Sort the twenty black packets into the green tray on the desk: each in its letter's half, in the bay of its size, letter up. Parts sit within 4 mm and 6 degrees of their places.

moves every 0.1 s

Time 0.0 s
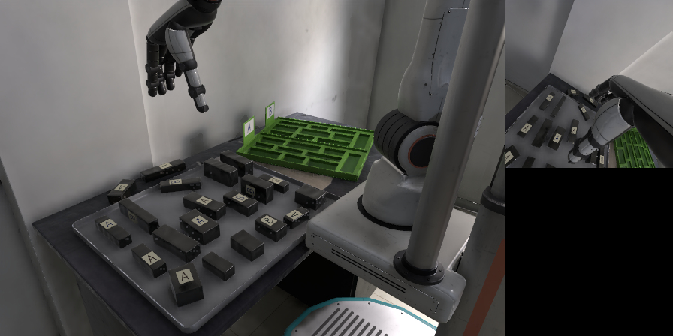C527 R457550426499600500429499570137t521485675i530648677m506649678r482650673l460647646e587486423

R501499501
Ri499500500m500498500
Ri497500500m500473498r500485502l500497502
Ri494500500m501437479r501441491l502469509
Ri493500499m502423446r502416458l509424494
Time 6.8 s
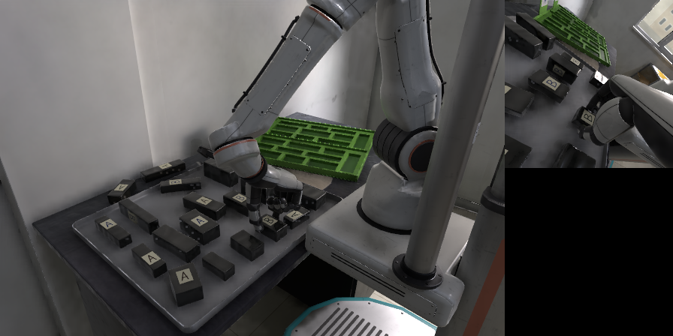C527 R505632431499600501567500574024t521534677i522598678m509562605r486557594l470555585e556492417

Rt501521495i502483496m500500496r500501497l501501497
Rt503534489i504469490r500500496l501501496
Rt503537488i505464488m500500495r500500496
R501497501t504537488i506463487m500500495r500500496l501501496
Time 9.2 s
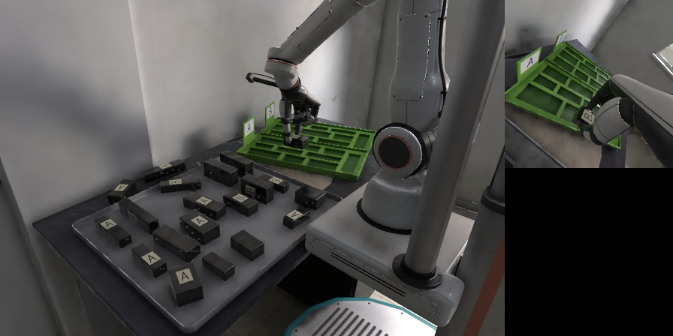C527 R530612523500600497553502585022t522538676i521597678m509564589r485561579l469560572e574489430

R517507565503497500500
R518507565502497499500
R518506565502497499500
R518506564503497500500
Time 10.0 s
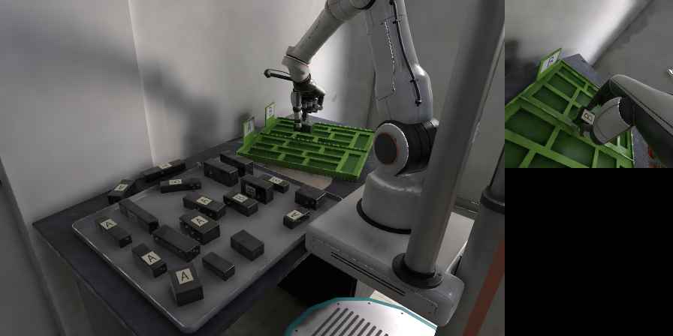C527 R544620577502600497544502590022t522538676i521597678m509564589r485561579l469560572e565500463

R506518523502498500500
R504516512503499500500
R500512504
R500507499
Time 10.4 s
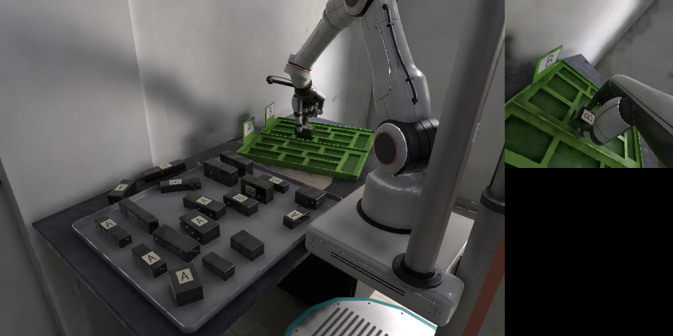C527 R546627582502600499542500591022t522538676i521597678m509564589r485561579l469560572e564504470

R500503499501499500500
hold
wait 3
R500498499
R500498498
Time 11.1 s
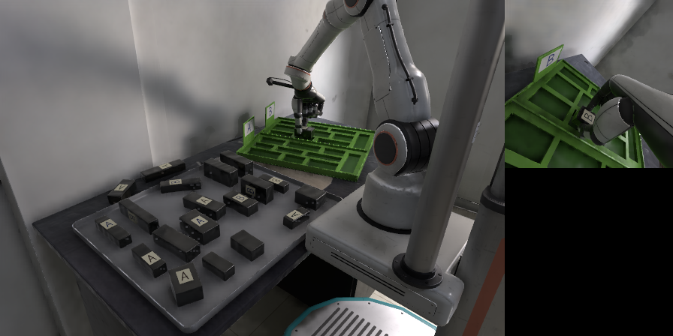C527 R546627582502600499541500591022t522538676i521597678m509564589r485561579l469560572e564504470

hold
hold
hold
R500499498
R500501497501499501500
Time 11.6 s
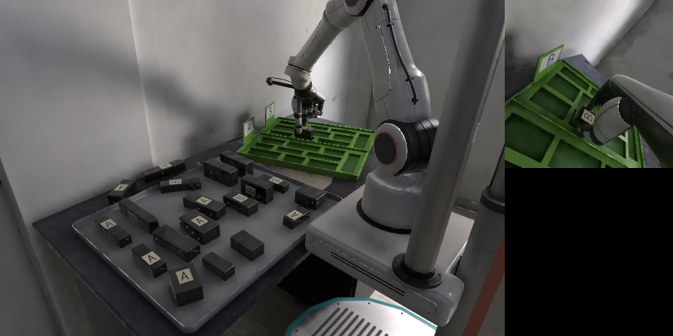C527 R545627581502600500541500591022t522538676i521597678m509564589r485561579l469560572e564504470

R500502497
R501504498t501531490
R501505499
R501505499
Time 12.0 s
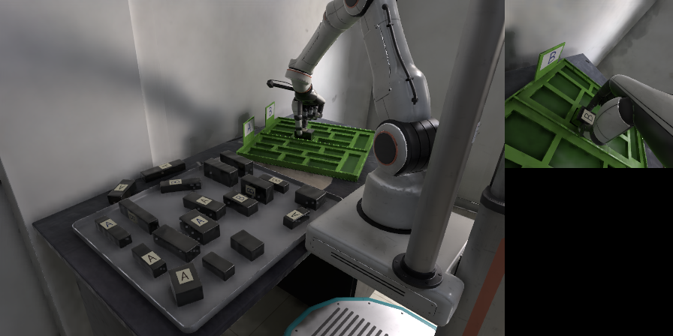C527 R545630581501600500541500591022t521538676i521597678m509564589r485561579l469560572e564504470

R501504499
R500504499
R500504499
hold
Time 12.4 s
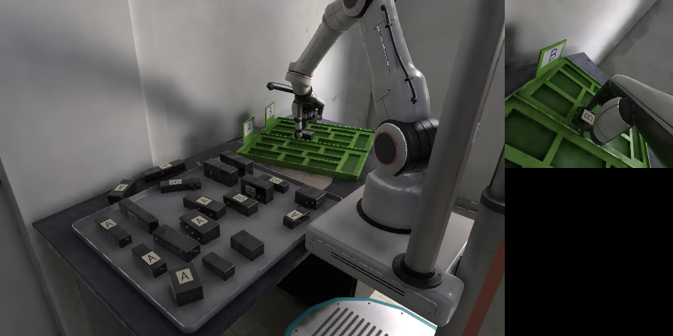C527 R545632581501600500541500591022t521538676i521597678m509564589r485561579l469560572e564505471

hold
R501499499t501529491i505470491
R501499500t500514497i502485497
R502499501t501500500i500500501
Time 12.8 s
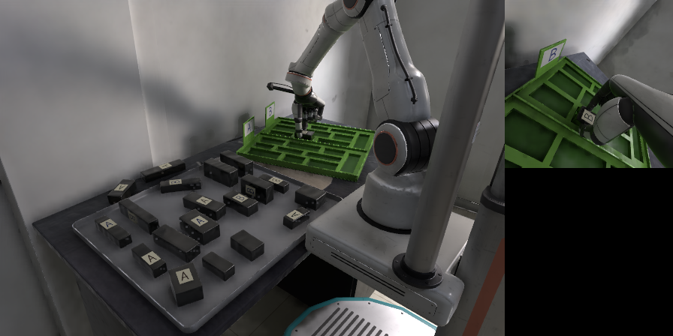C527 R546632581501600500541499591022t520537676i521598678m509564589r485561579l469560572e564505471

Rt501499500i500501500
R501498500t500499500i500501500
R500495499t500499500i500502499
R500491499t500497500i500503500
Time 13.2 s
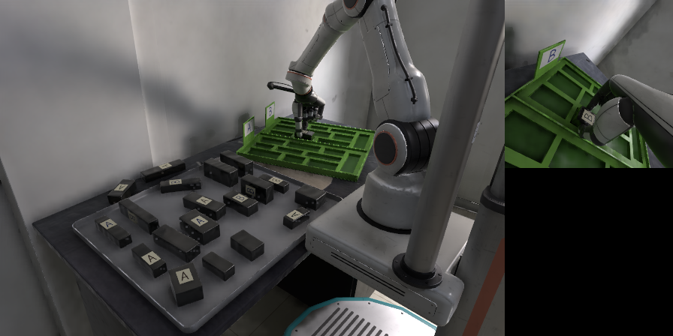C527 R546631582501600500541499591026t521535677i520601678m509564589r485561579l469560572e564505471

R499484497i500503499
R496477495500499501500i500501500
R487473487500497501500t500497500i500499500m500498507r500500504l501497504
R478474478500496500500i501499501m500499508r500498505l500498504
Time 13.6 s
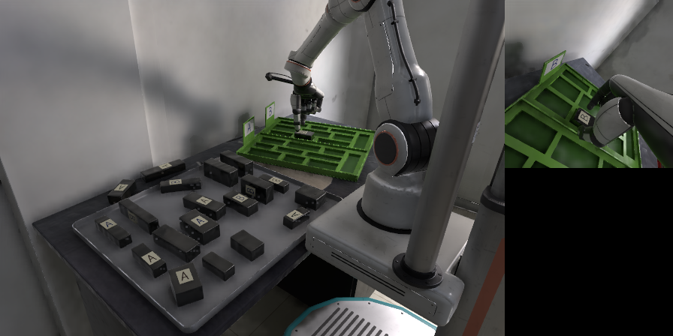C527 R542621578500600501538499592029t521532677i520602678m509562593r485560582l469558574e565501465

R467478468500495500500m500500508r501497510l500498506
R458482461499493500500m500500509r500499506
R454486456499492500500r500500505l502497505
R451489454499491500500t501500500m500499505r500500503l501498506
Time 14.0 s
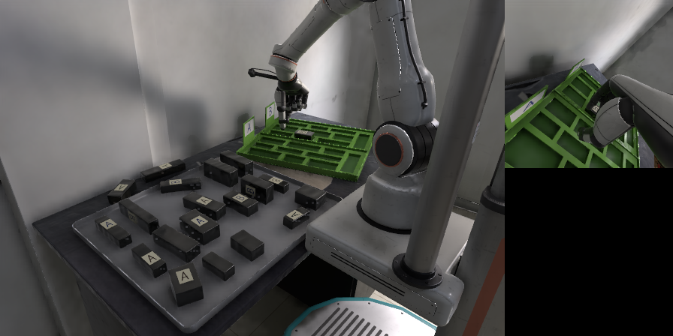C527 R524614561500600501529498596030t521531677i522602678m509562603r486558590l469556581e564496453

R451491453498491500500m500500503r500500503l501498504
R452493454498491501500r500500503l501500502
R452495455498491501500r500499502l501501501
R451497454498491501500
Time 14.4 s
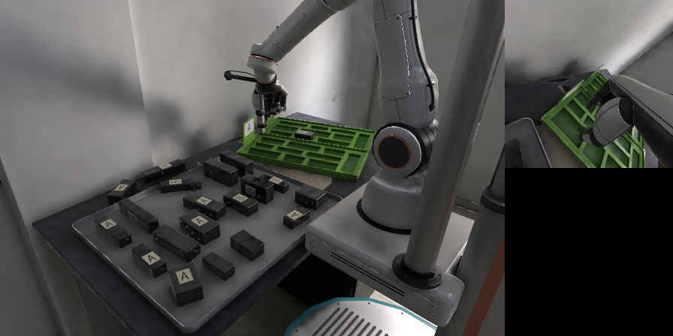C527 R503611542500600501516499599030t521531677i522602678m509562605r486558593l470555584e562493444

R451499454498491501500
R451500454499491501500
R451502454499491501500
R451504453498491501500
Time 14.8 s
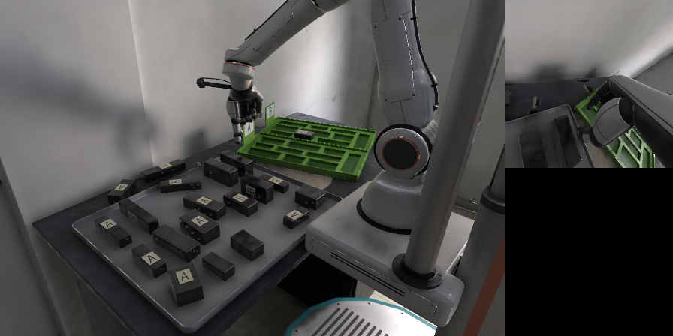C527 R481611522500600501503499600030t521531677i522602678m509562605r486557594l470556584e558493439

R451507453498491500500
R451508455499491501500
R450510454499491501500
R453511456499492501500
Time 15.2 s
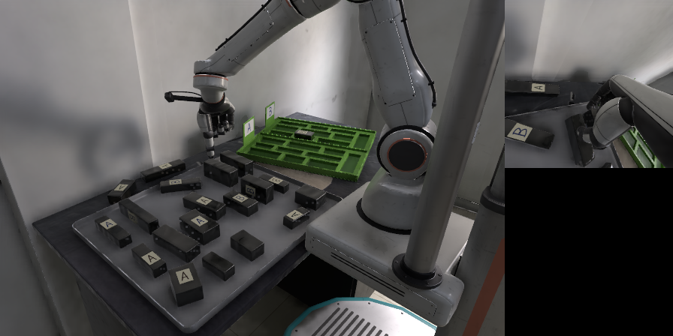C527 R460615502500600501491499600030t521531677i522602678m509562605r486557594l470556584e550495436

R454513457499492501500
R457515459499492501500
R466516467499493502500
R475516476499495502500
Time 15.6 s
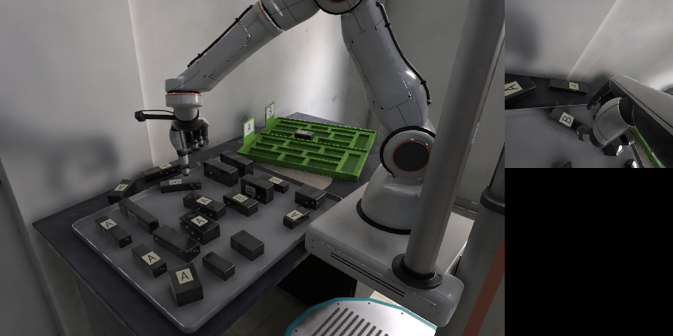C527 R443622486500600501480499598030t521531677i522602678m509562605r486557594l470556584e539500433

R486512486499497501500
R494508494
R499503499
hold
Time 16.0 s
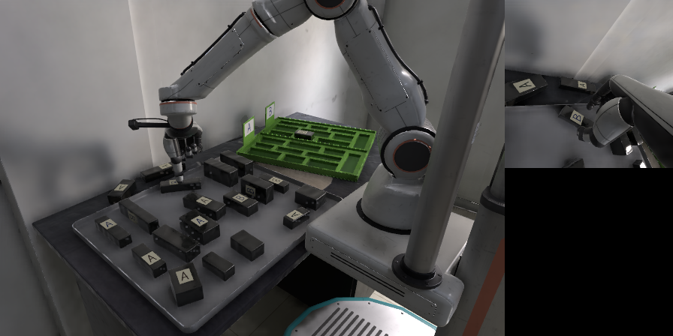C527 R440625483500600501479499598030t521531677i522602678m509562605r486557594l470556584e535502433

hold
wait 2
R502499501
hold
R502499501
